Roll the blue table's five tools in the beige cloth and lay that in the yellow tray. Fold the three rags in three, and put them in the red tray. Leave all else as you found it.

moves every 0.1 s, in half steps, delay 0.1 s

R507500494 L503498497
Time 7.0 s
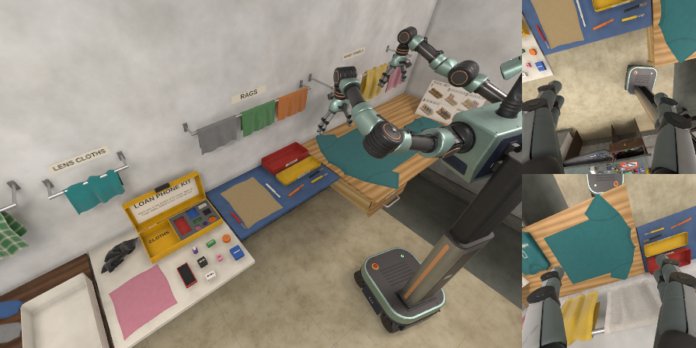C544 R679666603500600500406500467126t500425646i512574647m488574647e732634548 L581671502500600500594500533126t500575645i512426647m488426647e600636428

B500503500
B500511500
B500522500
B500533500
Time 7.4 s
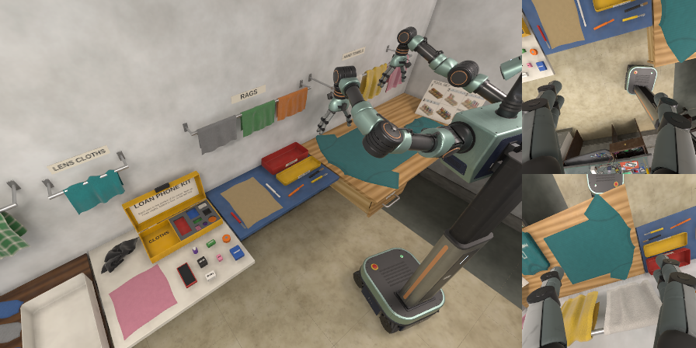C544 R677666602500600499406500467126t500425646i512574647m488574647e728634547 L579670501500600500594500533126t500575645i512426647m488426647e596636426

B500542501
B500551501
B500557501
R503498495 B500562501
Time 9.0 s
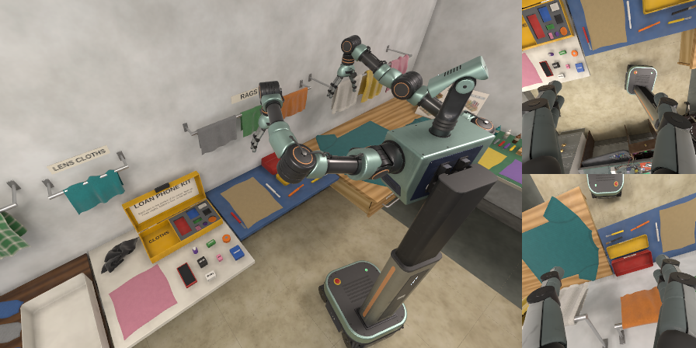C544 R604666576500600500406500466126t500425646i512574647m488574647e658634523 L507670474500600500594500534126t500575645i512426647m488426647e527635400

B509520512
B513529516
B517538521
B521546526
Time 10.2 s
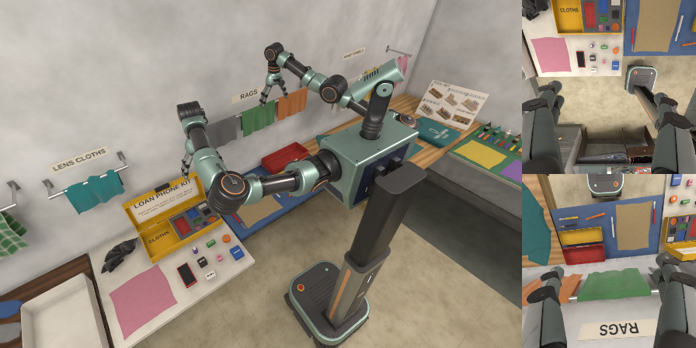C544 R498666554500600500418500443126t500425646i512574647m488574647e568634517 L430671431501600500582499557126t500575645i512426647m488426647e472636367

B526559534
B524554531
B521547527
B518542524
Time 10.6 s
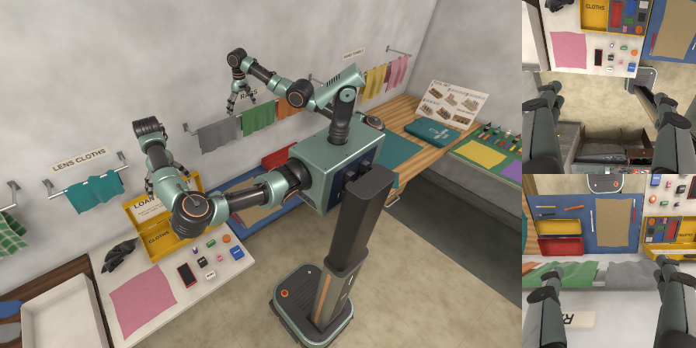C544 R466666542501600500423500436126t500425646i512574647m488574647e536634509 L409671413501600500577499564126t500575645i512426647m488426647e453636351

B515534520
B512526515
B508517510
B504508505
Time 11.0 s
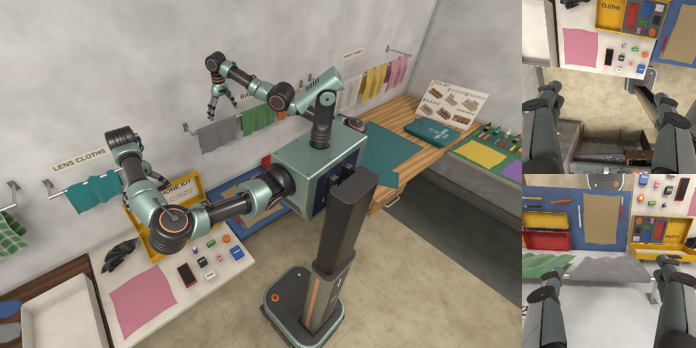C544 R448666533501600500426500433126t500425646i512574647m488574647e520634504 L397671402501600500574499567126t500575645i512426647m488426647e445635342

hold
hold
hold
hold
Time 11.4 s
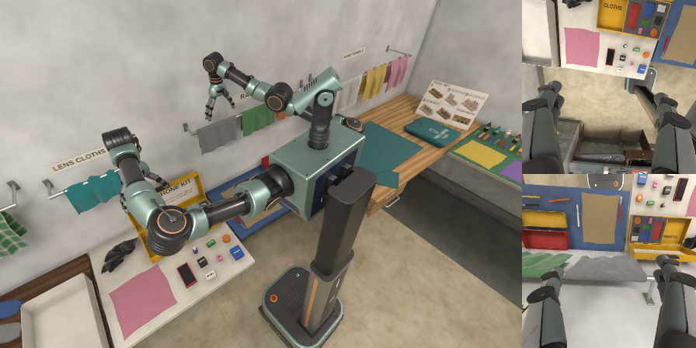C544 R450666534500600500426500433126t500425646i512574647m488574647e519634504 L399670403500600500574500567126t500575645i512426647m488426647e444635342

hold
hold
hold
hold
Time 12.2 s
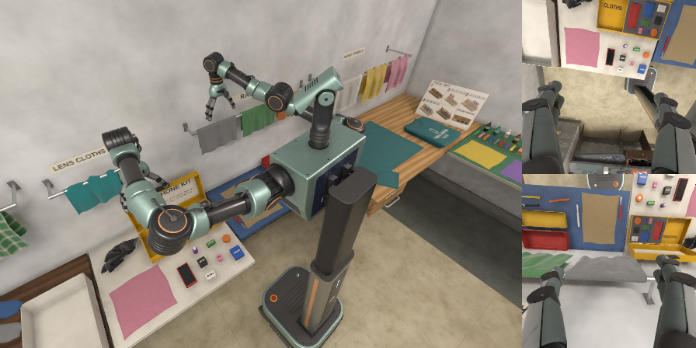C544 R449666534500600500426500433126t500425646i512574647m488574647e519634504 L398671402500600500574500567126t500575645i512426647m488426647e444636342

hold
hold
hold
hold
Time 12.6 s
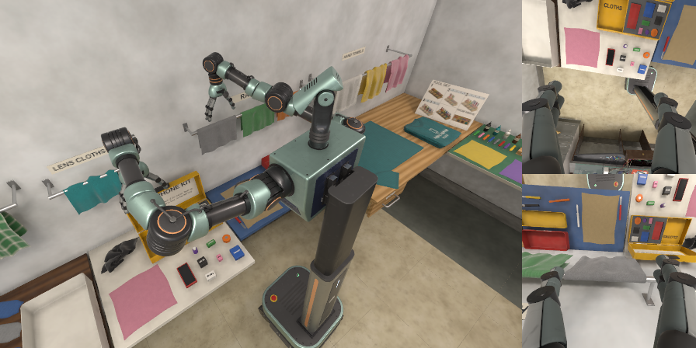C544 R449666533500600500426500433126t500425646i512574647m488574647e519634504 L397671402500600500574499567126t500575645i512426647m488426647e444636342

hold
hold
hold
B500500502
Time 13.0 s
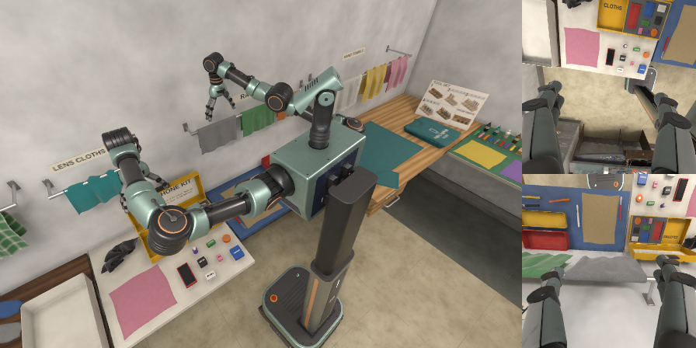C544 R449666533500600500426500433126t500425646i512574647m488574647e519634504 L398671402500600500574500567126t500575645i512426647m488426647e444636342

B500500510
B500500522
B500500536
B500500547
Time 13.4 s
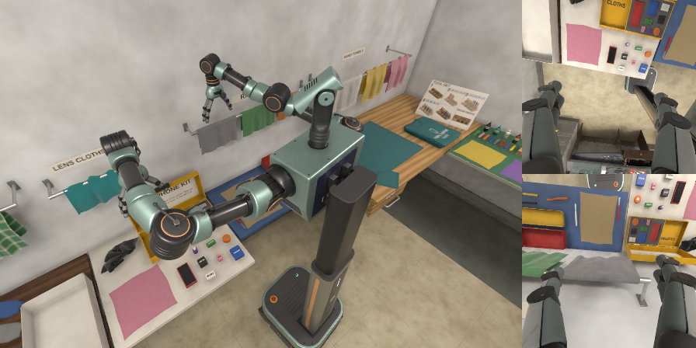C544 R443666528500600500430500429126t500425646i512574647m488574647e514634501 L399671394500600500570500571126t500575645i512426647m488426647e449636335

B500500558
B500500566
B500500574
B500500576
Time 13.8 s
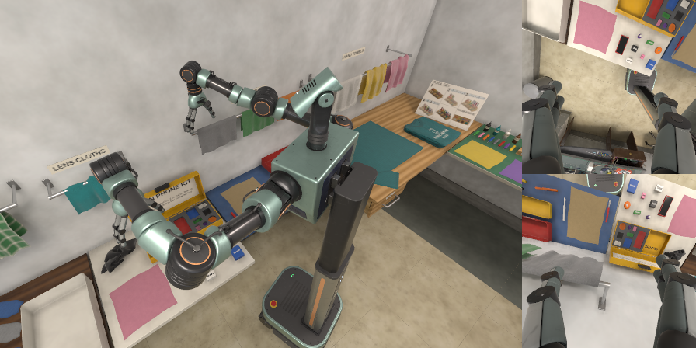C544 R425666503500600500445500417126t500425646i512574647m488574647e500634492 L407671364500600500555499583126t500575645i512426647m488426647e467636316

B500500577
B500500579
B500500575
B500500568
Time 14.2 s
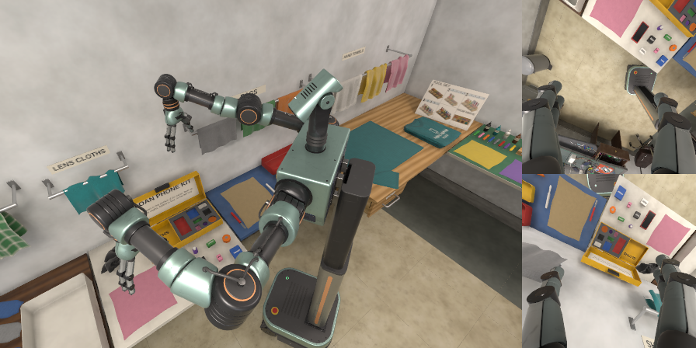C544 R410666472501600500465500406126t500425646i512574647m488574647e485634477 L423671332500600500535499594126t500575645i512426647m488426647e492636299

B500500562
B500500551
B500500540
B500500527
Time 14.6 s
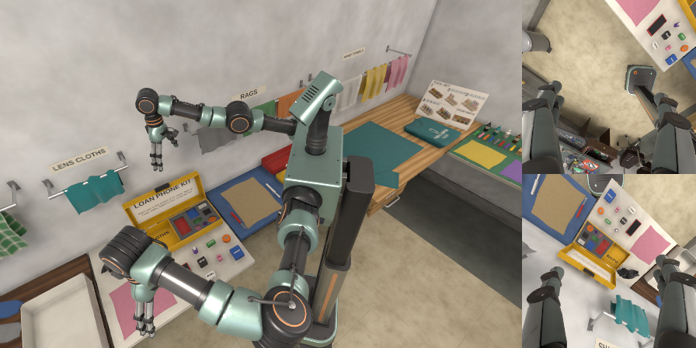C544 R404666448500600500480500402126t500425646i512574647m488574647e477634466 L439671312500600501520499598126t500575645i512426647m488426647e512636291

B500500515
hold
hold
hold
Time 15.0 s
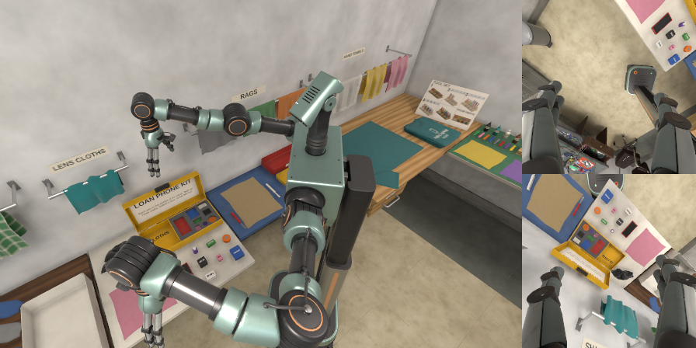C544 R403666445500600500482500402126t500425646i512574647m488574647e476634463 L442671309500600500518500598126t500575645i512426647m488426647e515635289

hold
hold
R509500502t500501500i500499500m500499500
R505504505498504500500t500509500i500491500m500491500
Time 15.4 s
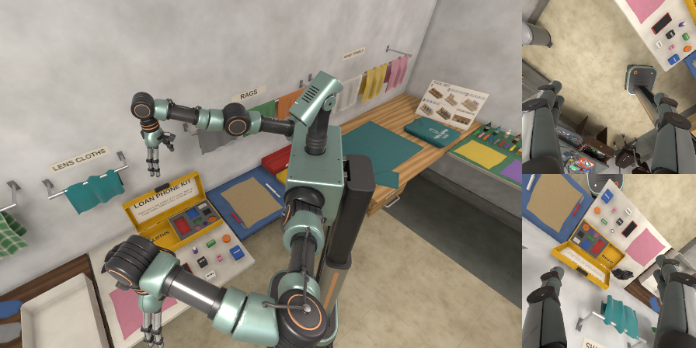C544 R403666445500600500482500402126t500425646i512573647m488573647e476634463 L442671309500600500518500598126t500575645i512426647m488426647e515636289

R500508510498510500500t500512500i500488500m500488500
R497514515496518501500t500511500i500489500m500489500e491516506
R494520518496524501500t500508499i500490499m500490499e490530511
R491528521496532501500t500506500i500489500m500489500
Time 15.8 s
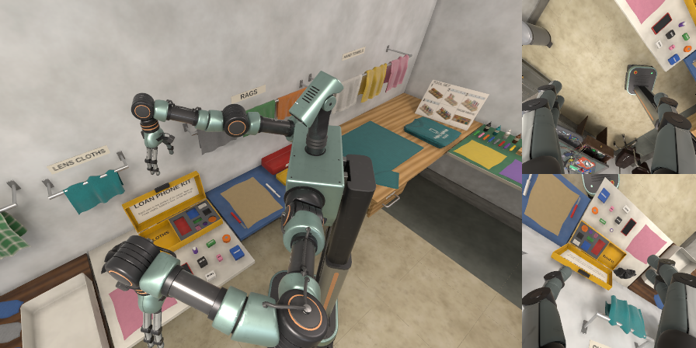C544 R401669446500600498471498404103t500439646i512559647m488559647e474638465 L442671309500600500518500598126t500575645i512426647m488426647e515636289

R489532523494536501500t500506500i500489500m500489500
R490534525494538501500t500506500i500488500m500488500
R490538525494540499500t500507500i500489496m500489496
R490538527494540499500t500508500i500489491m500489491
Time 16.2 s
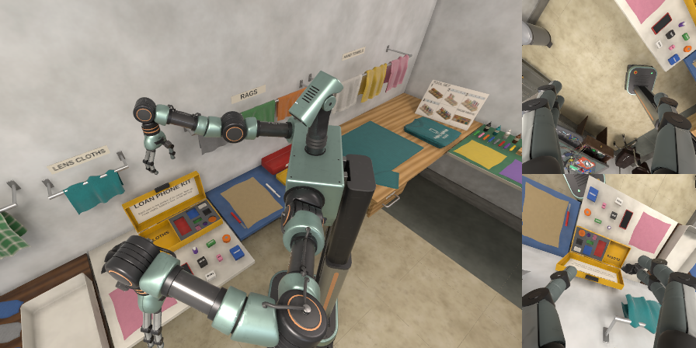C544 R397677451499600494446494416081t500446646i512545646m488545646e472646468 L441671309500600500518500598126t500575645i512426647m488426647e515636289

R493542529494540499500t500509500i500487485m500487485
R494544528496538499500t500509497i500489488m500489488
R494544528495538497500t500509493i500490493m500490493
R496546528495540497500t500509489i500490497m500490497
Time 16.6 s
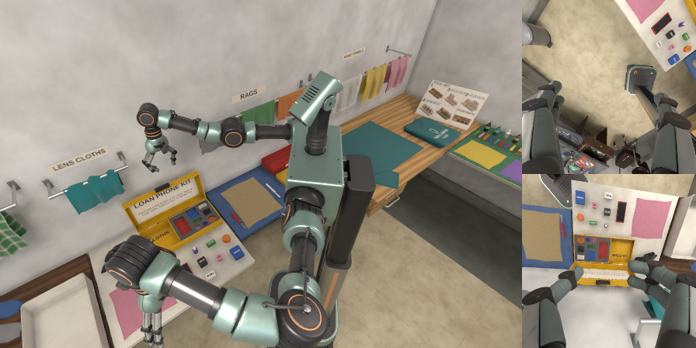C544 R394687457498600490422493438052t500459641i512528631m488528631e470655471 L441671309500600500518500598126t500575645i512426647m488426647e515636289

R498548527495540497500t500512487i500494499m500494499
R501552529497540497500t500510490i500494499m500494499
R501550529497538497500t500508495i500496500m500496500
R503552528497538497500t500506498
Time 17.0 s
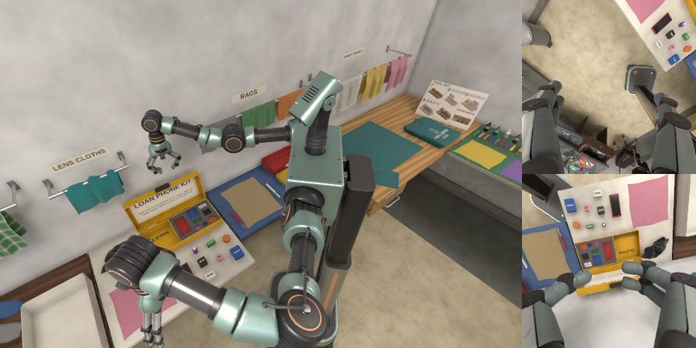C544 R393698462498599489407494463033t500472630i512521630m488521630e470665474 L441671309500600500518500598126t500575645i512426647m488426647e515636289

R505554530497538495500t500505500
R509556531499538494500t500504500i500501500m500501500
R509556529499538494500t500505499i500499499m500499499
R513558528499540494500t500503500i500499500m500499500
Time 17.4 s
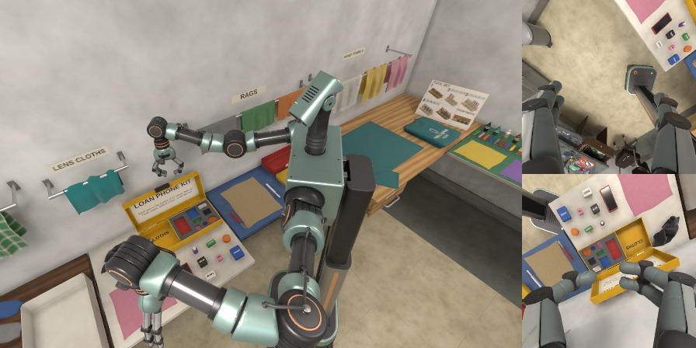C544 R394710468499599488401498490026t500477629i512521630m488521630e471674477 L441671309500600500518500598126t500575645i512426647m488426647e515636289

R513554528499540496500t500501499i500498499m500498499
R515556527499540496500t500503499i500496499m500496499
R516554525499538496500t500501500i500499500m500499500
R518556524501540494500i500501501m500501501
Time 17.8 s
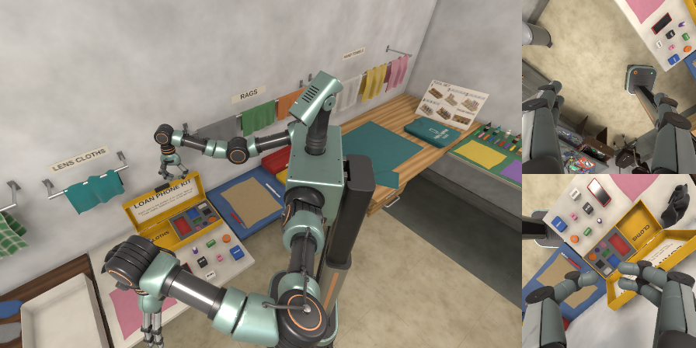C544 R397722473498599488402501519022t500479629i512518630m488518630e474685479 L441671309500600500518500598126t500575645i512426647m488426647e515636289

R518554524501538494500
R520556524501540494500
R522552522501538496500
R523552517501538496500
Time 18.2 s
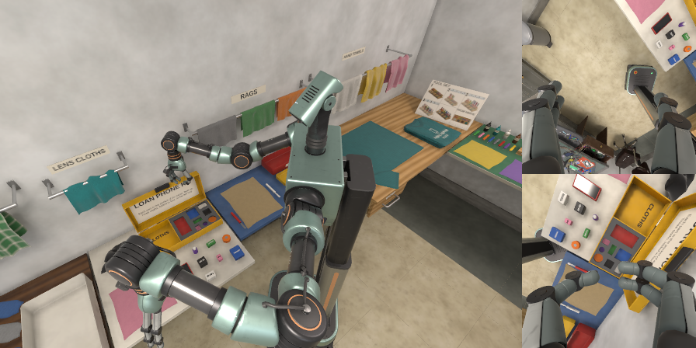C544 R400733477499599488410504543024t500479629i512520631m488520631e478694480 L441671309500600500518500598126t500575645i512426647m488426647e515636289

R524550515501538496500
R527552516503540495500
R529550516503540495500
R528550514503540497500
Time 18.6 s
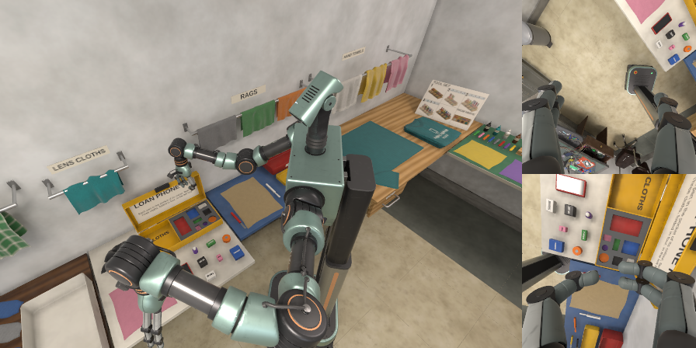C544 R404744480500600490426506567024t500479629i512520631m488520631e483703481 L442671309500600500518500598126t500575645i512426647m488426647e515636289

R528548512501538498500
R528550512501538498500
R530548513503538495500
R531550511503540495500
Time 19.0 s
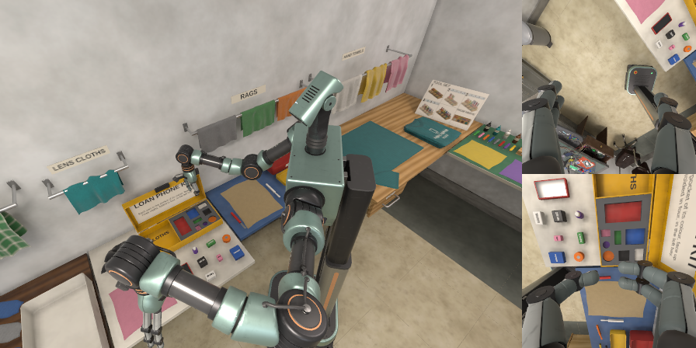C544 R410755482500600492448507585024t500479629i512520631m488520631e488711480 L442671309500600500518500598126t500575645i512426647m488426647e515636289

R531548509503540497500
R533550508503540497500
R533550508502538500500
R535550508502538500500
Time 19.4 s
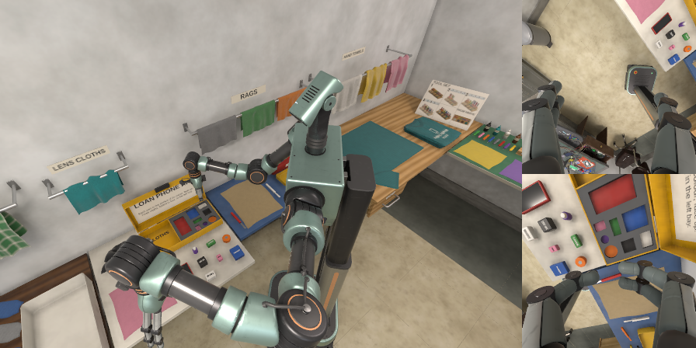C544 R416765484499600494475505597024t500479629i512520631m488520631e495718480 L442671309500600500518500598126t500575645i512426647m488426647e515636289

R535552510503538497500
R536552514503540497500
R536554514501540498500
R536554514502540500500
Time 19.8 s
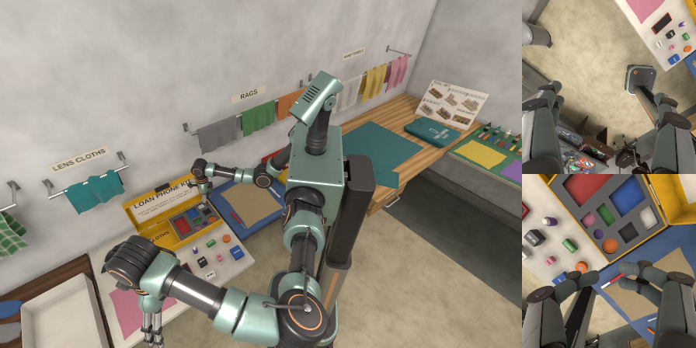C544 R423777486500600496503504600024t500479629i512520631m488520631e502724479 L442671309500600500518500598126t500575645i512426647m488426647e515636289

R539554515502540500500
R541554515502538500500
R543554514502538500500
R548556511502540500500
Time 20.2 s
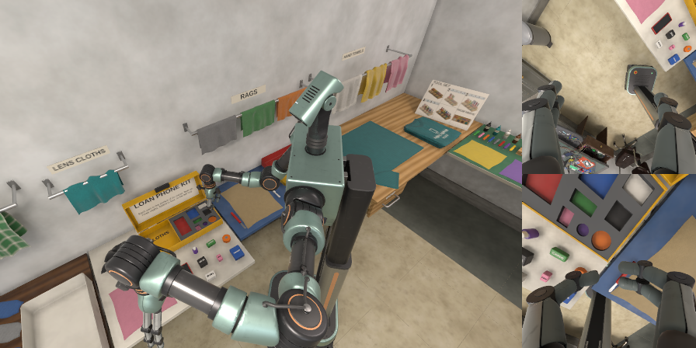C544 R431789489500600498531502595024t500479629i512520631m488520631e510729480 L442671309500600500518500598126t500575645i512426647m488426647e515636289

R552554510502540500500
R555554507502540500500
R559552506502540500500
R563550503502538500500
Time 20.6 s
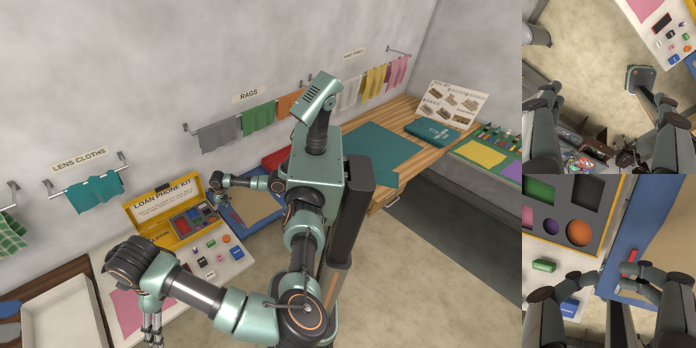C544 R444801490500600499561501580024t500479629i512520631m488520631e521734480 L442671309500600500518500598126t500575645i512426647m488426647e515636289

R566546502500538500500
R558538500500534500500
R549530500500528500500
R535520502500520500500
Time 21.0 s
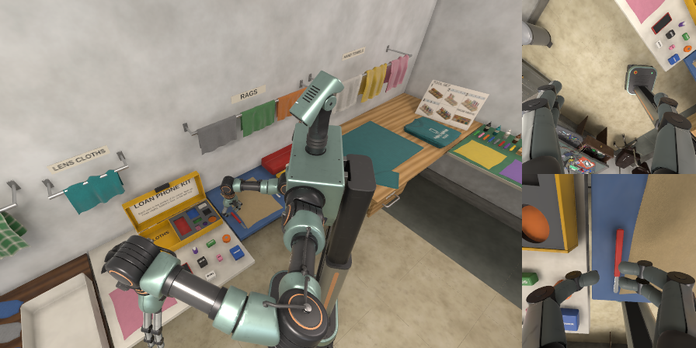C544 R455809490500600500577500564024t500479629i512520631m488520631e532737479 L442671309500600500518500598126t500575645i512426647m488426647e515636290

R526514504500514498500
R513506503
R509502502500502500500
hold
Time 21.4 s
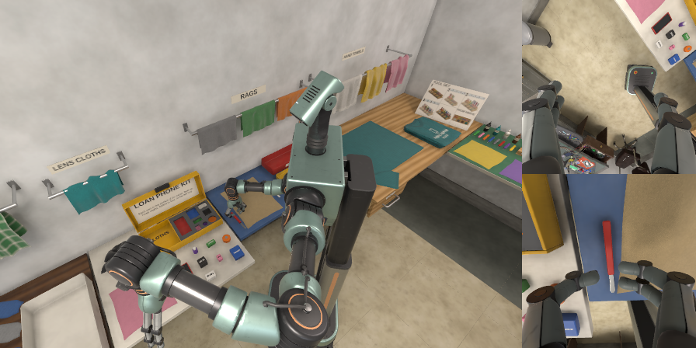C544 R457811491500600500580500560024t500479629i512520631m488520631e534738479 L442671309500600500518500598126t500575645i512426647m488426647e515635290

R502498501
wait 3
R503498503
hold
R502498501
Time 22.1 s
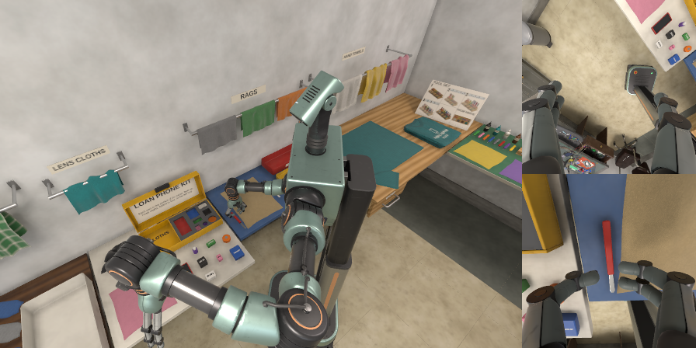C544 R457810491500600500580500560024t500479629i512520631m488520631e535738479 L442671309500600500518500598126t500575645i512426647m488426647e515635290

hold
hold
R502504501
R500510502
R500518502500498500500
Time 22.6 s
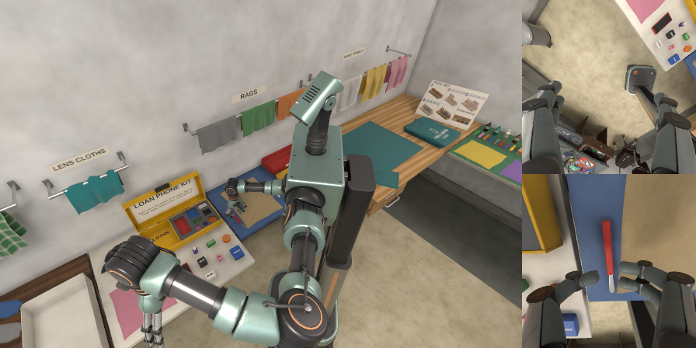C544 R457812491500600500580500560024t500479629i512520631m488520631e534738479 L442671309500600500518500598126t500575645i512426647m488426647e515636290

R500524500500496500500
R500532500500496500500
R500536500500496502500
R500536502
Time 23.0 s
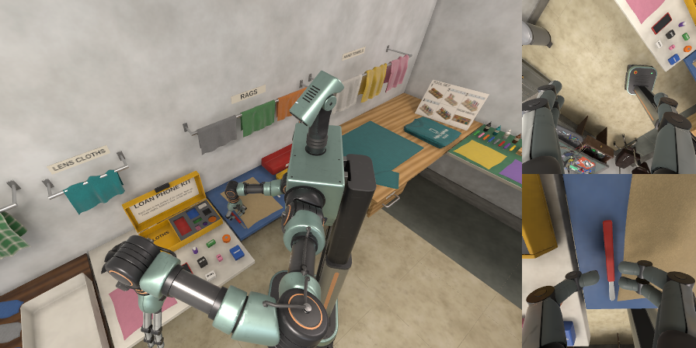C544 R457819490500600500578500563024t500479629i512520631m488520631e532738479 L442671309500600500518500598126t500575645i512426647m488426647e515635290

R502530501
R502520501
R502514501500500500500
hold
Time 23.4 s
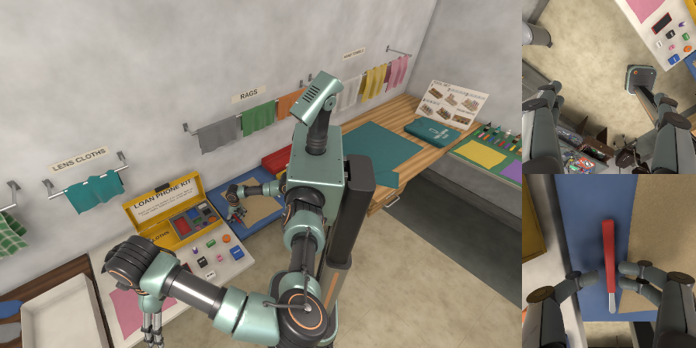C544 R457824491500600500578500563024t500479629i512520631m488520631e531737480 L442671309500600500518500598126t500575645i512426647m488426647e515636290

hold
hold
R502500500
hold
R502500501
